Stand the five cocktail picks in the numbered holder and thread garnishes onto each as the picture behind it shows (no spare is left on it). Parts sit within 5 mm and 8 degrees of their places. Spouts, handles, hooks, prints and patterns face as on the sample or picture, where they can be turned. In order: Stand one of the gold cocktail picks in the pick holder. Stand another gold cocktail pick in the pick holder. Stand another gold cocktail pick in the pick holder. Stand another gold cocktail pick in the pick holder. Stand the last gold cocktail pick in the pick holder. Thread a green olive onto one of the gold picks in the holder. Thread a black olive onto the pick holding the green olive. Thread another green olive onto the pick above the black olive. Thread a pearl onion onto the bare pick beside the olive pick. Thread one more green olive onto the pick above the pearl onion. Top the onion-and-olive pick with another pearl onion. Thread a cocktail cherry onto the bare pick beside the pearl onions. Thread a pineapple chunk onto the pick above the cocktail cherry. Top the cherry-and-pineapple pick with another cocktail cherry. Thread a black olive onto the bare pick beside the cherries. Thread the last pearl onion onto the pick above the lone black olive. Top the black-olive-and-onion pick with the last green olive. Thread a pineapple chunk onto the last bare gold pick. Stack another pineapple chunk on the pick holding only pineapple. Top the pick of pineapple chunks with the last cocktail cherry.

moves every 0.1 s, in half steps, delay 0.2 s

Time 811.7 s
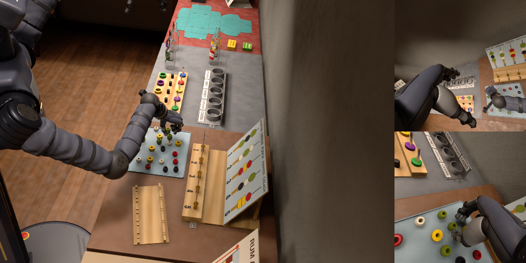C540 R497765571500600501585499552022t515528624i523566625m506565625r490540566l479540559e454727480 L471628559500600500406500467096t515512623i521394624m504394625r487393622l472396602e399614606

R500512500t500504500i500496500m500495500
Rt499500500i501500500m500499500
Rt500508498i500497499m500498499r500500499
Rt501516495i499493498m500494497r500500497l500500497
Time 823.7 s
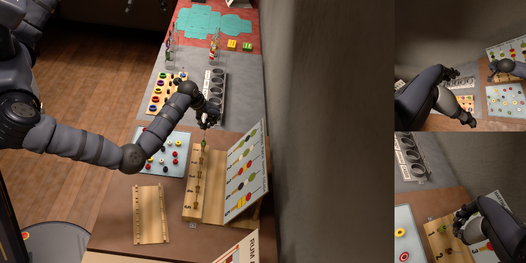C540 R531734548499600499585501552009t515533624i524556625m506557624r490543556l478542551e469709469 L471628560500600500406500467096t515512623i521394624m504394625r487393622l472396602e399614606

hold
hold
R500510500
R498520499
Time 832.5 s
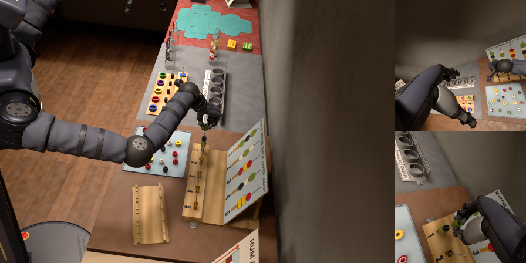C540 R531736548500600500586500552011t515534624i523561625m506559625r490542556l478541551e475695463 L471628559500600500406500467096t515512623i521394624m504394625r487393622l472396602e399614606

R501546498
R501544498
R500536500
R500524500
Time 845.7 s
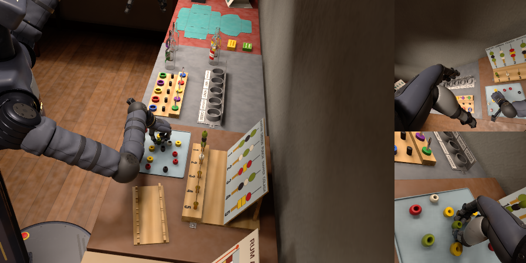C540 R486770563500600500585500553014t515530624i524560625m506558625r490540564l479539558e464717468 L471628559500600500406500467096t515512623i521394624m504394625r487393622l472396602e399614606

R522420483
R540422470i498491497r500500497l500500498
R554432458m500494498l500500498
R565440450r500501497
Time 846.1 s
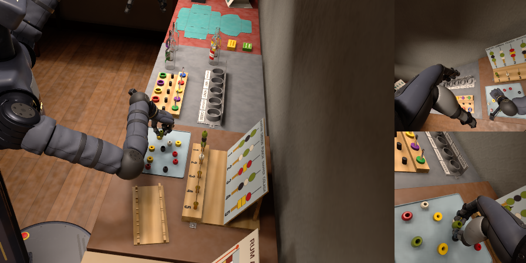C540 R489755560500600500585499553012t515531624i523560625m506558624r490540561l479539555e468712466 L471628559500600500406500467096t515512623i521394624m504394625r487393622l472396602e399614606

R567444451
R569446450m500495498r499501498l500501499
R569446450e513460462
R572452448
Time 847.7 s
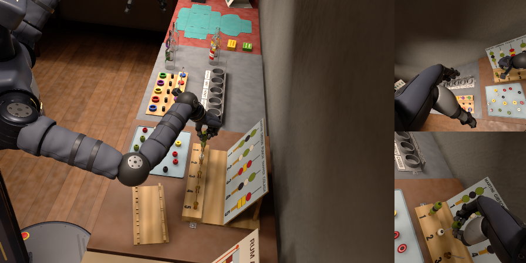C540 R530733530500600500585500553012t514531624i524559625m507557625r490543556l478542551e473696445 L471628559500600500406500467096t515512623i521394624m504394625r487393622l472396602e399614606

R498502501
hold
hold
hold
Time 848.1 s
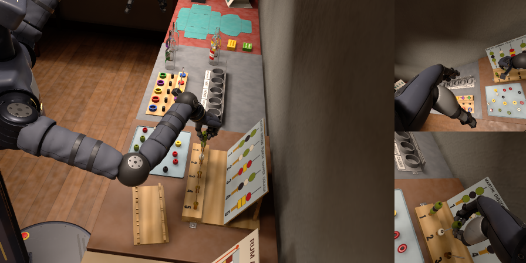C540 R530733530500600500585500552012t514531624i524559625m506557625r490543556l478542551e473696446 L471628559500600500406500467096t515512623i521394624m504394625r487393622l472396602e399614606

R499506498
R498514493
R500520494
R501522498
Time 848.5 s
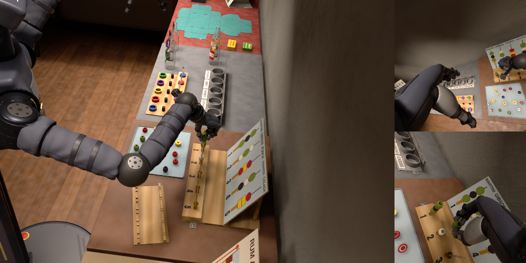C540 R529734530500600500585500553012t514531624i524559625m506557625r490543556l478542551e473696445 L471628559500600500406500467096t515512623i521394624m504394625r487393622l472396602e399614606

R500530500
R499542498t502515495
R501552498t502517495i498490497m500494497e496514501
R501556498t503519493i498489496m500493496
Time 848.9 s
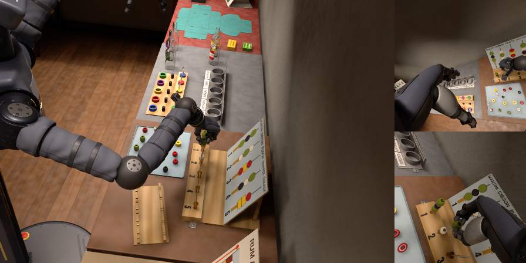C540 R529739530501600500585499553012t514531624i524559625m506557625r490543556l478542551e472698445 L471628559500600500406500467096t515512623i521394624m504394625r487393622l472396602e399614606

R501554498t503520494m500492497
R501550498
R501542498
R498532499
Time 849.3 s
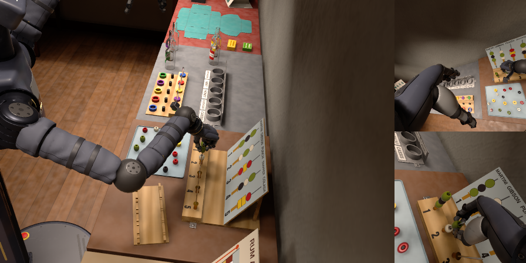C540 R530748530500600500585499553011t514532624i524559625m507557625r490543556l478542551e471701445 L471628559500600500406500467096t515512623i521394624m504394625r487393622l472396602e399614606

R498522499
hold
hold
hold
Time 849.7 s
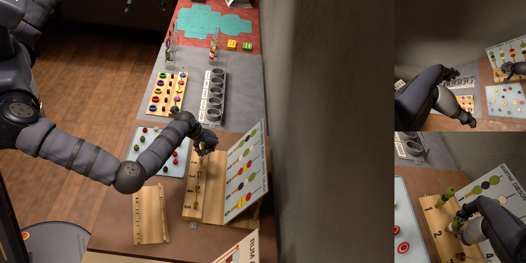C540 R529752530501600501585499553011t514532624i524559625m507557625r490543556l478542551e471703445 L471628559500600500406500467096t515512623i521394624m504394625r487393622l472396602e399614606

R501508498t502515495i498492497m499494497
R501506498t501505499i499497499m500498499
Rt500499500i500501500m500501500
Rt500498500i500502500m500502500
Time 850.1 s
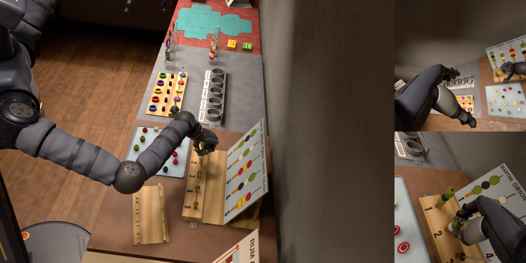C540 R529752530501600500585499553012t514531624i524559625m506557625r490543556l478542551e471703445 L471628559500600500406500467096t515512623i521394624m504394625r487393622l472396602e399614606

Rt500497500i500503500m500504500
Rt500497500i500504500m500504500
Rt501491500i500510500m500512500r500500503l500498504
Rt501494500m500510500r500499504l500499503
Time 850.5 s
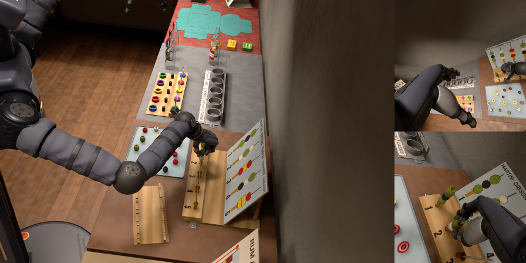C540 R529753529500600500585500553018t514528624i524562625m507560625r490543556l478542551e470704445 L471628559500600500406500467096t515512623i521394624m504394625r487393622l472396602e399614606

R500496500t501497500i500506500r500498507l501498506
R500480500r500499504l501499503
R500456500t500501500r500500504l500500502
R500428500r500500502l500500502
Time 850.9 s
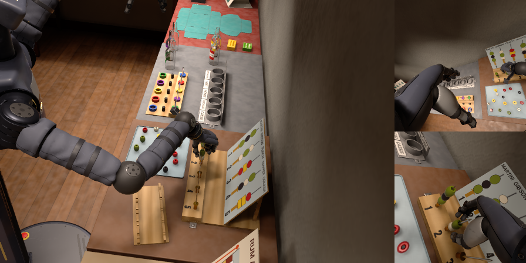C540 R529752529500600500585500553034t515522624i524571626m507571625r490541561l478540555e470704445 L471628559500600500406500467096t515512623i521394624m504394625r487393622l472396602e399614606

R497410503t500502500i500498500m500499500r500499503l500500503
R482424518500490500500t500505499l501499503
R463458535499478502500t500501500e508478509
R448496549499468502500r500500501
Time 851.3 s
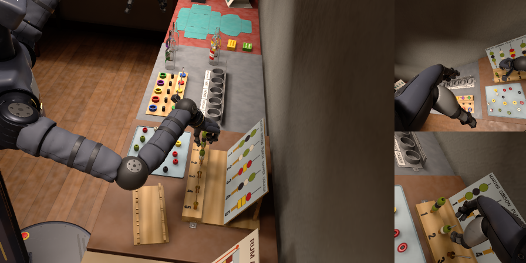C540 R529737530500600500585499553032t515523624i524570626m507570625r490540565l478539558e472698445 L471628559500600500406500467096t515512623i521394624m504394625r487393622l472396602e399614606

R441520558500464500500
R444538556500462500500
R450542548500462500500
R456546543500462500500
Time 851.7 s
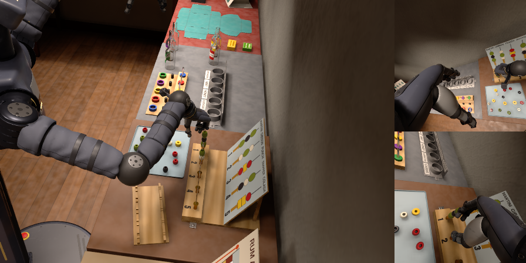C540 R520736539500600500572500569030t515524624i524569625m507570625r490540566l479539560e473697448 L471628559500600500406500467096t515512623i521394624m504394625r487393622l472396602e399614606

R456552541500462500500
R456554543502462501500
R456558543502462501500
R458556544500462500500
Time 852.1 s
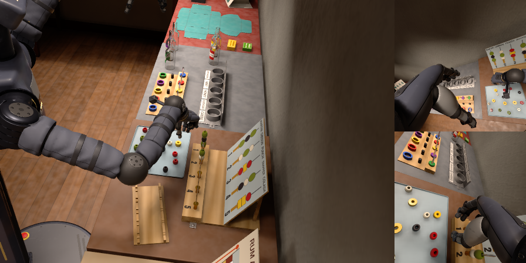C540 R508747550500600499547500588030t515524624i524569625m507570625r490540566l479539560e472702452 L471628559500600500406500467096t515512623i521394624m504394625r487393622l472396602e399614606

R458554542500464500500
R465544533500472500500
R474532524500480500500
R486518512500488500500e498502512
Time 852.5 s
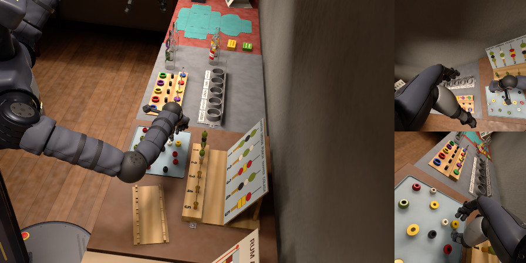C540 R500758558500600500525500597030t515524624i524569625m507570625r490540566l479539560e470708460 L471628559500600500406500467096t515512623i521394624m504394625r487393622l472396602e399614606

R494506505
hold
hold
hold
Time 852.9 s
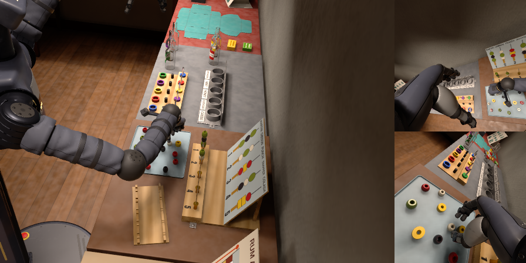C540 R497762562500600499515501599030t515524624i524569625m507570625r490540566l479539560e469709463 L471628559500600500406500467096t515512623i521394624m504394625r487393622l472396602e399614606

hold
R502514501
R503528503t500504500i500495500m500497500
R501536502t500505500m500496500
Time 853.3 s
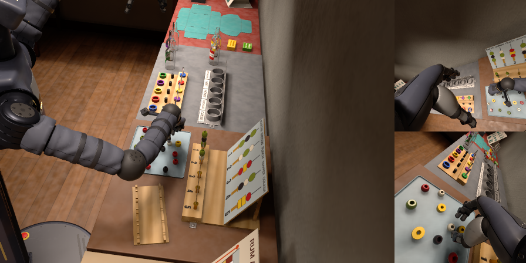C540 R497762562500600500515500599030t515524624i524569625m507570625r490540566l479539560e469709463 L471628559500600500406500467096t515512623i521394624m504394625r487393622l472396602e399614606

R502532501i500494500m500496500
R500526500t500504500i500494500m500496500
R500516500t500504500i500494500m500496500
R500508500t500504500i500494500m500496501
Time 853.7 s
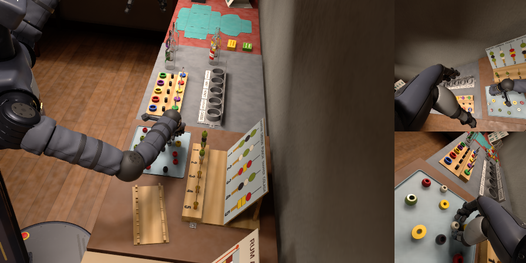C540 R498769562500600500515501599021t515529624i524563626m507566625r490540566l479539560e468712464 L471628559500600500406500467096t515512623i521394624m504394625r487393622l472396602e399614606

Rt500499500i500499500m500496501
Rm500495500
Rm500494500
Rm500494500
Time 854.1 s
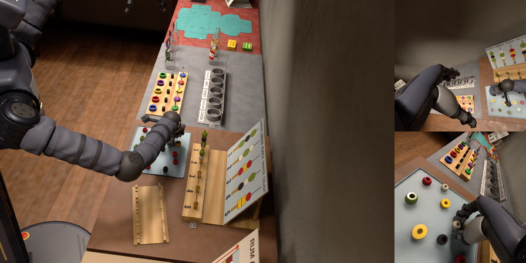C540 R497771562500600500515500599016t515529625i524560626m507561626r490540566l479539560e467713465 L471628559500600500406500467096t515512623i521394624m504394625r487393622l472396602e399614606

Rt500506499i499496499m500499499
R498498499t501516496i498492498m499496497r500500498l500501498
R499478498500506500500t502523492i498489496m499494495r500500497l501500497
R502454499500512500500t502522493i498488496m499492496
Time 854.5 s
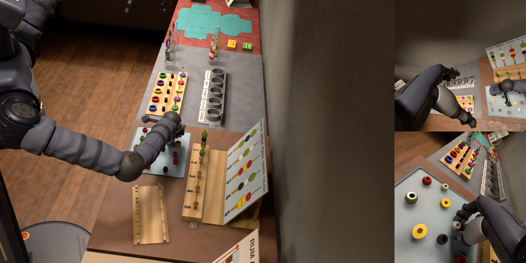C540 R498771562500600500515500599015t515528625i524560626m507557626r490540566l479539560e467713465 L471628559500600500406500467096t515512623i521394624m504394625r487393622l472396602e399614606

R511428491501520498500t502514496i499491497m500495498r500500497l501500497
R521412479500526500500r500500497
R534412464500528500500t502515495i498490496l500500498e519458464
R547420454500526500500t502517495i497489496m500493497r500500497l500500498e518458461
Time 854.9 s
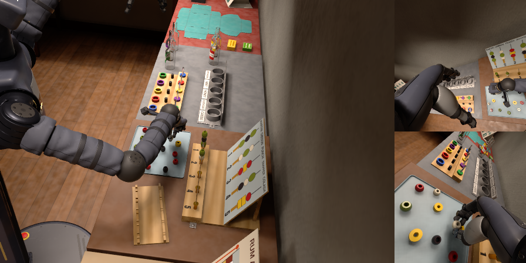C540 R499760561500600500526500597012t515532624i524559626m506557625r490540562l479539556e469710462 L471628560500600500406500467096t515512623i521394624m504394625r487393622l472396602e399614606

R553428447500526500500t502515495i498490496m500494497l500500498e513462462
R556432446500528500500t502514496r500501497l500501498e511464464
R559440440500528500500m499495498l500501498
R562448437500528500500i498491497
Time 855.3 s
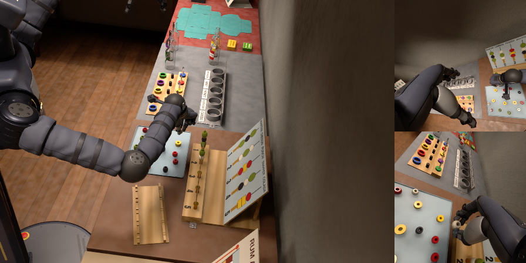C540 R509743551500600500545500590012t515531624i524559626m507557625r491540559l479539553e472701454 L471628559500600500406500467096t515512623i521394624m504394625r487393622l472396602e399614606

R566466434499528502500r499501498l500501499
R565486436500526500500
R555498448500520500500
R538504463500514500500r500502499l500501499
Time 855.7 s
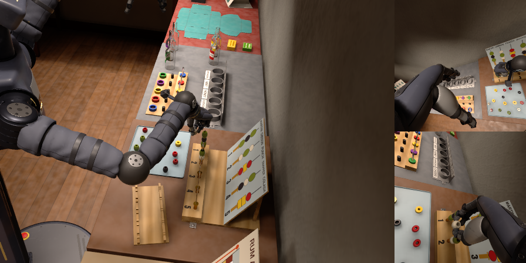C540 R522734537500600500562500578012t514531624i525559626m506557625r490541557l479541552e474696447 L471628559500600500406500467096t515512623i521394624m504394625r487393622l472396602e399614606

R520504481
R506502493498502499500
hold
hold
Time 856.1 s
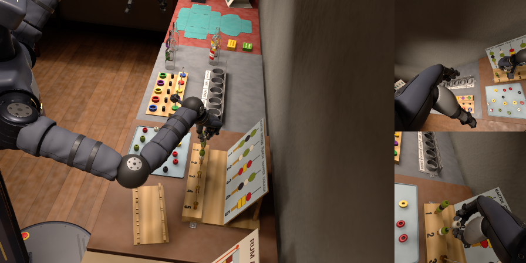C540 R529734530500600500569500573012t514531624i525559626m506557625r490543556l478542551e473695444 L471628559500600500406500467096t515512623i521394624m504394625r487393622l472396602e399614606

R499508498
R499518496
R501526496
R501532498
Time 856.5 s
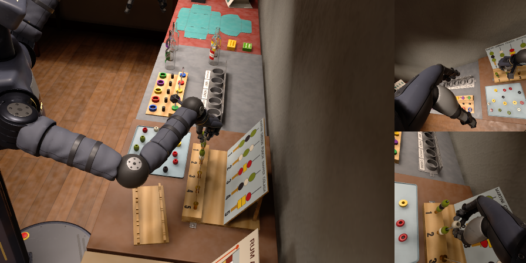C540 R529735530500600500569500573012t514531624i525559626m506557625r490543556l478542551e473695444 L471628559500600500406500467096t515512623i521394624m504394625r487393622l472396602e399614606

R500540500
R498552499t503516495i497489496
R500550500t503519494i497488496m500494498
R501540498t504521493i497487495m500493497
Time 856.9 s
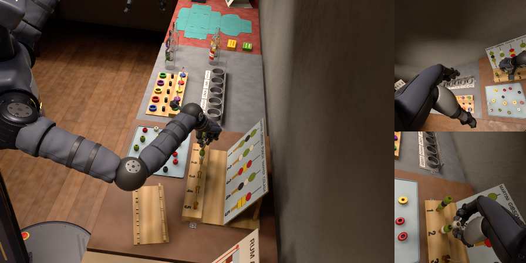C540 R529741530500600500569500573012t514531624i525559626m506557625r490543556l478542551e472698443 L471628559500600500406500467096t515512623i521394624m504394625r487393622l472396602e399614606

R501526498
hold
hold
hold
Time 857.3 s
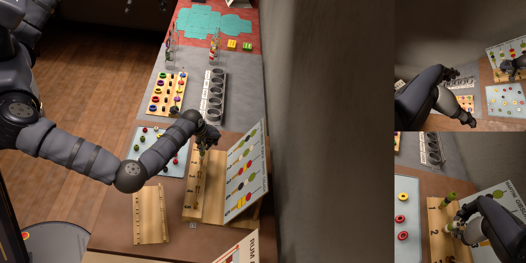C540 R530747530500600500569500573011t515531624i524559626m506557625r490543556l478542551e471701444 L471628559500600500406500467096t515512623i521394624m504394625r487393622l472396602e399614606

R501508498t502516495i498490497m500495498
R501506498t501505499i499497499m500498499e501494496
Rt500499500i500501500m500501500
Rt500498500i500502500m500502500
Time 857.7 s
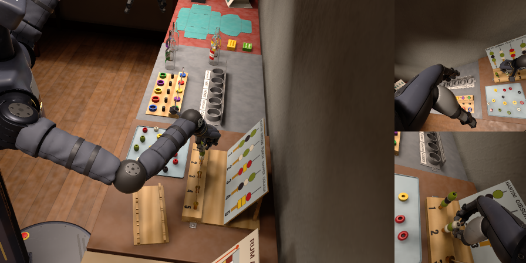C540 R530747530500600500569500573012t515531624i524559626m506557625r490543556l478542551e471701444 L471628559500600500406500467096t515512623i521394624m504394625r487393622l472396602e399614606

Rt500497500i500503500m500503500
R500504500t500496500i500504500m500504500
Rt500492500i500509500m500511501r500498504l500498504
Rt500495500r500499504l500499503
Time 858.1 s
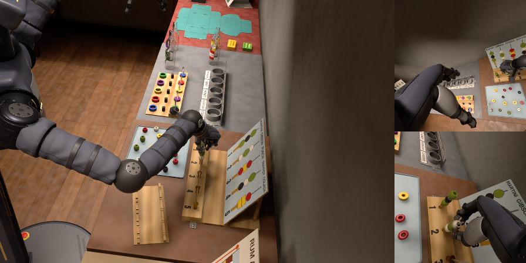C540 R530747530500600500569500573017t514529624i524562626m506559625r490543556l478542551e472700443 L471628559500600500406500467096t515512623i521394624m504394625r487393622l472396602e399614606

R498496499t501498500r500498507l501498506
Rm500503500
R500498500r500500504l500500503
Rr500500502l500500502
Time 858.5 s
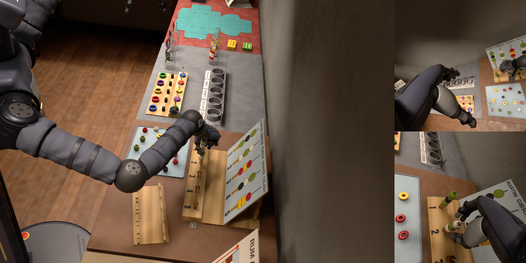C540 R529747530500600500569500573032t515523624i524570626m506570626r490541561l478540555e472700444 L471628559500600500406500467096t515512623i521394624m504394625r487393622l472396602e399614606

Rr500500502l500500502
hold
R500486500r500500502
R500464500
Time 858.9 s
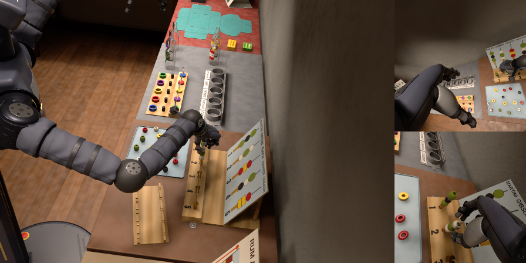C540 R530747530500600500569500573032t515523624i524571626m506570626r490541564l478540558e472700444 L471628559500600500406500467096t515512623i521394624m504394625r487393622l472396602e399614606

R490442505500502500500i500499500
R475432515500506500500
R452456528500510500500
R434502541500512500500
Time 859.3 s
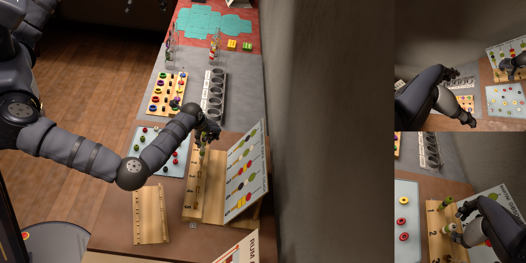C540 R528738531500600500570500572032t515523624i524570626m506570626r490541566l478540559e472697443 L471628559500600500406500467096t515512623i521394624m504394625r487393622l472396602e399614606

R426550545500516500500
R434576541500520500500
R444586535500520500500e488544528
R449590531500518500500
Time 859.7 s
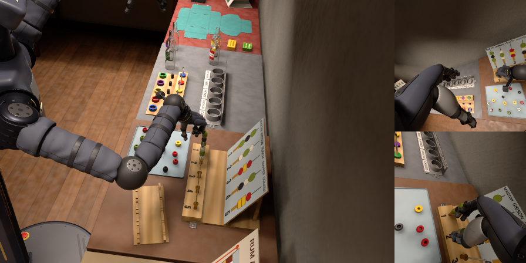C540 R517739538500600500575500566032t515523624i524570626m506570626r490541566l478540559e472699445 L471628559500600500406500467096t515512623i521394624m504394625r487393622l472396602e399614606

R459578525500514500500
R467560519500510500500
R480536513500508500500
R492516506
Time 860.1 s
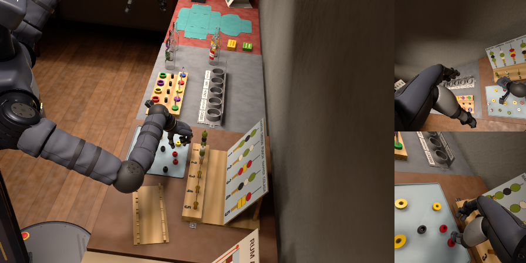C540 R505758545500600500584500554032t515523624i524570626m506570626r490541566l478540559e469709451 L471628559500600500406500467096t515512623i521394624m504394625r487393622l472396602e399614606

R500504500
hold
hold
hold
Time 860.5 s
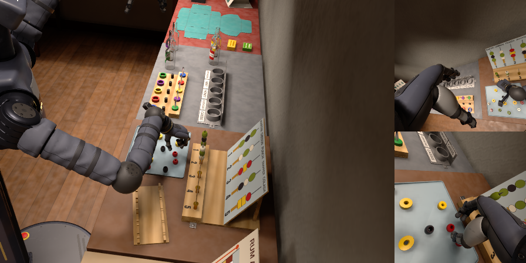C540 R503762546500600500585500552032t515523624i524570626m506570626r490541566l478540559e468712453 L471628559500600500406500467096t515512623i521394624m504394625r487393622l472396602e399614606

R498514499
R498528499t500504500i500494500m500495500
R498534499t500505500m500494500
R500532500t500505500i500493500
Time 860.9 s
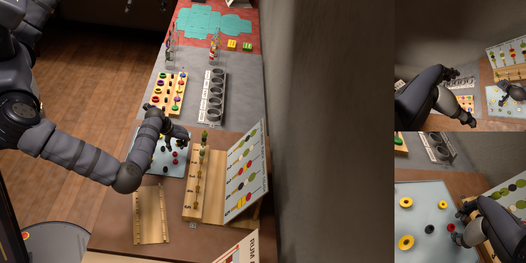C540 R503763546500600500585500552032t515523624i524570626m506570626r490541566l478540559e467712453 L471628559500600500406500467096t515512623i521394624m504394625r487393622l472396602e399614606

R500526500t500505500i500493500m500494500
R500518500t500504500i500493500m500494500
Rt500504500i500493500m500494500
Rt500499500i500498500
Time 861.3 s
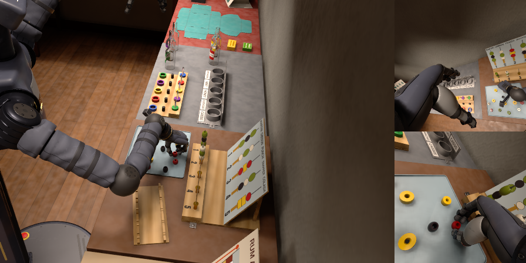C540 R503770546500600500585500552019t515529624i524562626m506564626r490541566l478540559e466715453 L471628559500600500406500467096t515512623i521394624m504394625r487393622l472396602e399614606

Rt500509498i499495498m500497498r500500499
Rt501517494i498492496m500494496r500500497l501500498
Rt502524491i498490495m499492495
Rt503522492i498490496m499491496r500500497l501500497
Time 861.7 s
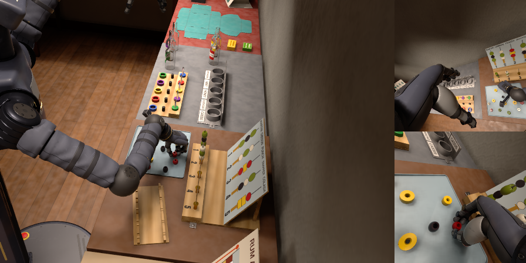C540 R503770546500600500585500552014t515530625i524557626m506560625r490541566l478540559e465716454 L471628559500600500406500467096t515512623i521394624m504394625r487393622l472396602e399614606

Ri497489496m499490496r500500497
Rt503519494l500500498
R500502500i497488496r500500497l500500498
hold
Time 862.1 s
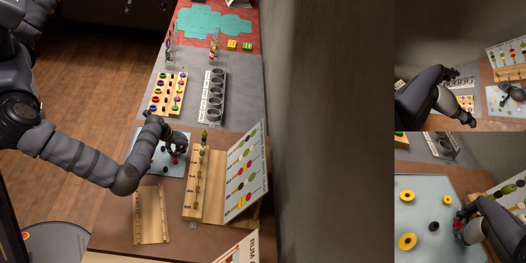C540 R503770546500600500585500552010t515533624i524558625m505559625r490541562l479540556e465716453 L471628559500600500406500467096t515512623i521394624m504394625r487393622l472396602e399614606

Rr500500497l500501498
hold
Rt502520493r500501497l500501498
hold
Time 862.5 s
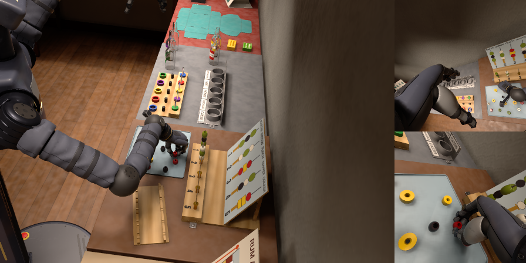C540 R503770546500600500585500552010t515532624i524557626m505559625r490541559l479540554e465716453 L471628559500600500406500467096t515512623i521394624m504394625r487393622l472396602e399614606

R501490498
R501470498r499501499l500501499e510482495
R504442495e517468491
R510418488
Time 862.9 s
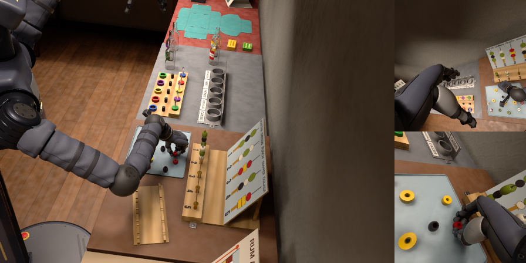C540 R503769545500600500585500552010t515532624i524557626m505559625r490541557l478541552e466716453 L471628559500600500406500467096t515512623i521394624m504394625r487393622l472396602e399614606

R518408474
R527412460
R536418448
R540422443
